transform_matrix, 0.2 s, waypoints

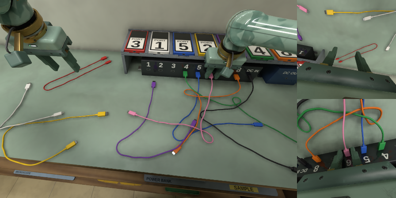R 631 -198 866, 25 0 -97, 0 100 0, 26. L 503 282 971, 26 0 -97, 0 100 0, 55. Base. Head 6 52. Camera 203 7 1230, 62 6 -78, 10 -100 0
right matrix: -0.969 0.001 0.248 0.631 0.002 1.000 0.002 -0.198 -0.248 0.003 -0.969 0.866; gripper: 0.026
left matrix: -0.966 -0.003 0.259 0.503 -0.003 1.000 -0.001 0.282 -0.259 -0.001 -0.966 0.971; gripper: 0.055
base: 0.000 0.000 0.000
head: 0.098 0.900

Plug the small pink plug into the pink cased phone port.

right matrix: -0.968 0.001 0.251 0.630 0.001 1.000 0.000 -0.198 -0.251 0.000 -0.968 0.867
head: 0.101 0.901
